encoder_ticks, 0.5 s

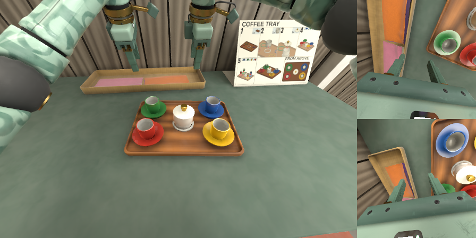R joints 141 10 -109 51 -102 106 -86, 723 -115 182, 23 -1 -97, -97 0 -23, 60. L joints 119 6 -54 52 117 -143 5, 723 99 184, 25 -1 -97, -97 0 -25, 59. Torso joints 98. Base. Head -6 46. Camera 271 -8 345, 69 -7 -72, -10 -100 0
3656,2163,808,2630,885,3254,1073,60,3402,2112,1431,2635,3381,418,2100,59,98,0,0,2048,1983,2570

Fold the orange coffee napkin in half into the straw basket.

3761,2317,828,2931,910,3328,1178,98,3544,2311,1186,2936,3750,455,2289,97,97,0,0,2048,1984,2570
